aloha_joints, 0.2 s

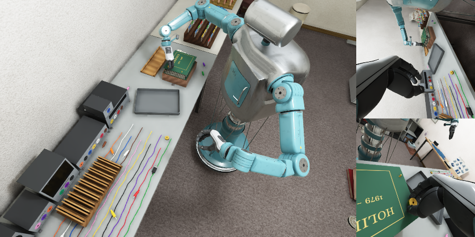R joints 72 79 -84 94 123 -64 -84, 395 -384 130, -1 0 -100, 10 100 0, 17, tips 14 29 124, 24 60 125, 7 62 125. L joints 27 60 -1 107 114 -73 -94, 468 293 301, 60 -33 -73, 25 94 -21, 15, tips 15 -32 125, 24 -62 125, 6 -62 126. Torso joints 326. Base. Camera 730 643 1110, -22 -51 -83, -95 31 5
[0.467, 1.056, -0.021, 1.861, 1.989, -1.277, -1.638, 0.16, 0.015, -0.032, 0.125, 0.024, -0.062, 0.125, 0.006, -0.062, 0.126, 1.263, 1.379, -1.475, 1.636, 2.143, -1.112, -1.465, 0.18, 0.014, 0.029, 0.124, 0.024, 0.060, 0.125, 0.007, 0.062, 0.125, 0.326, 0.000, 0.000, 0.000]

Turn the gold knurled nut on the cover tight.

[0.468, 1.056, -0.022, 1.862, 1.988, -1.277, -1.637, 0.16, 0.015, -0.032, 0.125, 0.024, -0.062, 0.126, 0.006, -0.062, 0.126, 1.215, 1.508, -1.482, 1.821, 2.032, -0.795, -1.044, 0.02, 0.016, 0.045, 0.119, 0.023, 0.053, 0.123, 0.006, 0.055, 0.122, 0.326, 0.000, 0.000, 0.000]
